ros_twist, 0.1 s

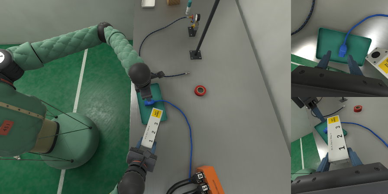R 803 -71 101, 20 74 -64, 96 -26 0, 52. L 792 170 93, 13 3 -99, 22 -98 0, 52. Camera 828 -141 797, -6 39 -92, 100 6 -4

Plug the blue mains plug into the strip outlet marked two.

right_twist: {linear: {x: -0.104, y: -0.075, z: -0.005}, angular: {x: 0.00, y: 0.01, z: 0.46}}
right_gripper: {position: 0.038}
left_twist: {linear: {x: 0.030, y: -0.049, z: -0.082}, angular: {x: -0.05, y: 0.35, z: 0.10}}
left_gripper: {position: 0.052}
